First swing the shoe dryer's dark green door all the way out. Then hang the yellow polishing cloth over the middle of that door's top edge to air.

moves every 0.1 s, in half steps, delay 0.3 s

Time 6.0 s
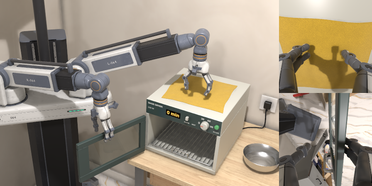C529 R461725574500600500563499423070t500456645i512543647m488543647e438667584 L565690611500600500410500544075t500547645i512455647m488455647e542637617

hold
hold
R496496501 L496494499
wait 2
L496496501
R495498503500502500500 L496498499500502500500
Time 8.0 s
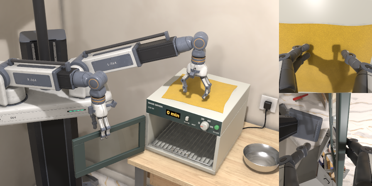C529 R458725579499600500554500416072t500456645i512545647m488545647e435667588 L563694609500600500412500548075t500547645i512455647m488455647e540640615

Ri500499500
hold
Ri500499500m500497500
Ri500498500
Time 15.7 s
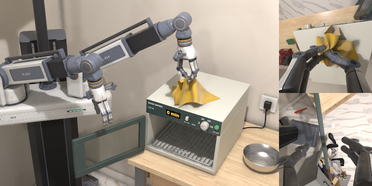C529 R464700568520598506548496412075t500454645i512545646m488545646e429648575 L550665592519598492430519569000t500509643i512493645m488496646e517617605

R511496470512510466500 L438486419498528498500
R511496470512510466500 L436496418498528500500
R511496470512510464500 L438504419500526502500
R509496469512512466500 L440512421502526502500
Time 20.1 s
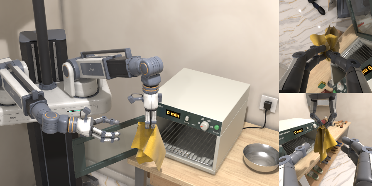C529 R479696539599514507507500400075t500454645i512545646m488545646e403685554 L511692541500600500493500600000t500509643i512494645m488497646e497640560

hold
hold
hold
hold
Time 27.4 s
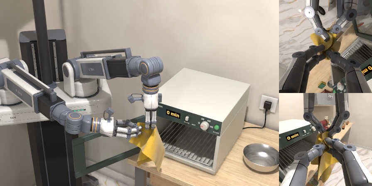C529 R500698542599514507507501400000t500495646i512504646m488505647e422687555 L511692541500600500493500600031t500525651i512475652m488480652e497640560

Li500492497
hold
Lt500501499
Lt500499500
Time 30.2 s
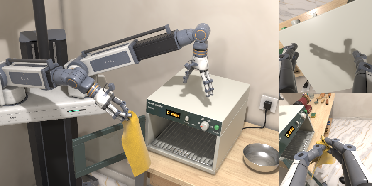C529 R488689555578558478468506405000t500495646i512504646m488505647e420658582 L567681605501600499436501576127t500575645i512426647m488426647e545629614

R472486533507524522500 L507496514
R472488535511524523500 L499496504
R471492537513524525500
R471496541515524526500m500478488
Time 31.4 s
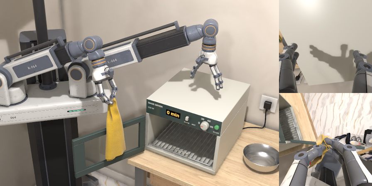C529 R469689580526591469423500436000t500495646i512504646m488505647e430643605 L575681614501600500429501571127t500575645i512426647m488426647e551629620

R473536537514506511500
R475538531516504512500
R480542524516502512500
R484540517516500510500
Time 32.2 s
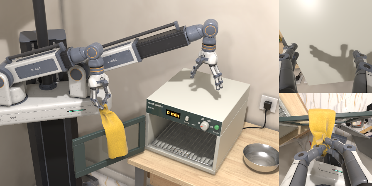C529 R459705595510598485417500444000t500495646i512504646m488505646e430654608 L575681614501600500429501571127t500575645i512426647m488426647e551629620

R496504499502500500500
hold
hold
hold
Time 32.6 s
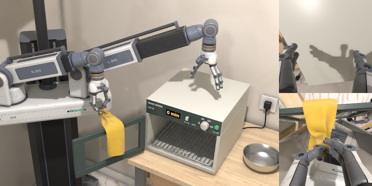C529 R458710596507599489417500444000t500495646i512504646m488505646e430656607 L575681614501600500429501571127t500575645i512426647m488426647e551629620

hold
hold
R496498499 L496496499
hold
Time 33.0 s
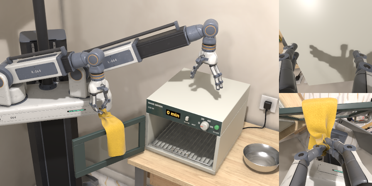C529 R458710596507599490417500444000t500495646i512504646m488505646e430656607 L575681614501600500429501571127t500575645i512426647m488426647e551629620

hold
R498498500
hold
hold
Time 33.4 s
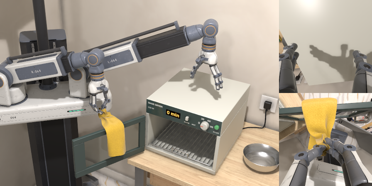C529 R458710596507599490417500444000t500495646i512504646m488505646e430656607 L574681614501600500429501571127t500575645i512426647m488426647e551629620

hold
Rt500519490i500488494m500487494
Rt500482506i500522506m500521506
Rt500445505i500558504m500558504
Rt500432500i500567499m500567499
Rt500449496i500551495m500553494
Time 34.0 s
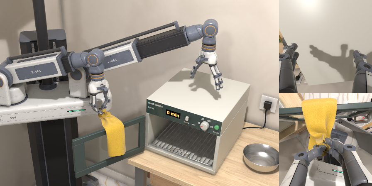C529 R458710596507599490417500444000t500494646i512507647m488507647e430656607 L574681614501600500429501571127t500575645i512426647m488426647e551629620

Rt500471492i500526493m500526493
hold
Rt500494498
hold
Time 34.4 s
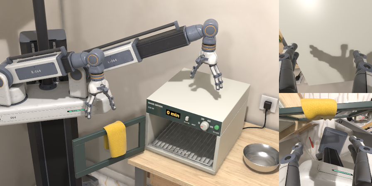C529 R458710596507599490417500444124t500430648i512570648m488571648e430656607 L574681614501600500429501571127t500575645i512426647m488426647e551629620

Rt500501500
Rt500501500
hold
hold
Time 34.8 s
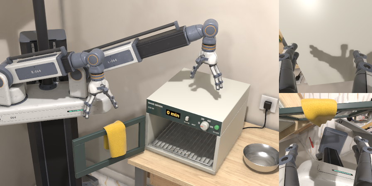C529 R458710596507599490417500444126t500424646i512574646m488574646e430656607 L574681614501600500429501571127t500575645i512426647m488426647e551629620

hold
hold
hold
R498492500
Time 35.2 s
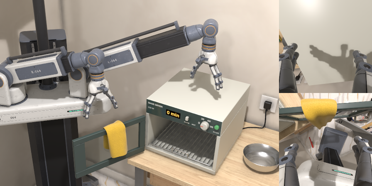C529 R458710596507599490417500444126t500425645i512574646m488574646e430656607 L574681614501600500429501571127t500575645i512426647m488426647e551629620

R498482500
R498462500
R496440499
R495424493
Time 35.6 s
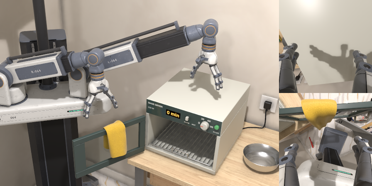C529 R458709596507599490417500444126t500425645i512574646m488574646e430655607 L574681614501600500429501571127t500575645i512426647m488426647e551629620

R494416480
R490422455502500498500
R485436429505500497500
R482452414505500497500
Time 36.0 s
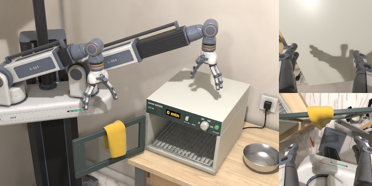C529 R458694594507599490417500444126t500425645i512574646m488574646e431643605 L574681614501600500429501571127t500575645i512426647m488426647e551629620

R482464414505500497500
R485476431503500497500
R490484455502500498500
R493490476
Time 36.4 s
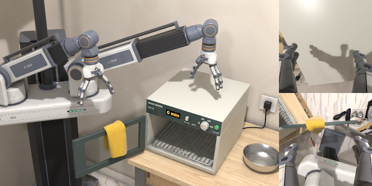C529 R455683578510599494417504444126t500425645i512574646m488574646e428634590 L574681614501600500429501571127t500575645i512426647m488426647e551629620

hold
R498498500
hold
hold
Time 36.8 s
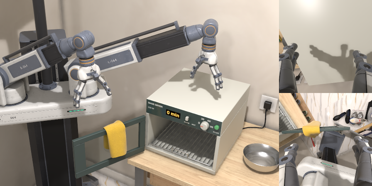C529 R454681571510599495417506444126t500425645i512574646m488574646e427632584 L574681614501600500429501571127t500575645i512426647m488426647e551629620

hold
hold
hold
hold
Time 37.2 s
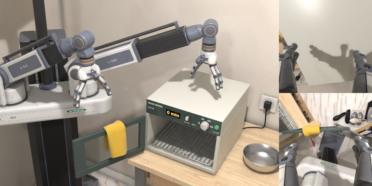C529 R454681571510599495417505444126t500425645i512574646m488574646e427632584 L574681614501600500429501571127t500575645i512426647m488426647e551629620

hold
hold
hold
hold
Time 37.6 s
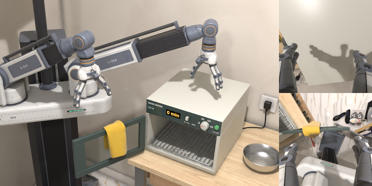C529 R454681571510599495417505444126t500425645i512574646m488574646e427632584 L574681614501600500429501571127t500575645i512426647m488426647e551629620

done
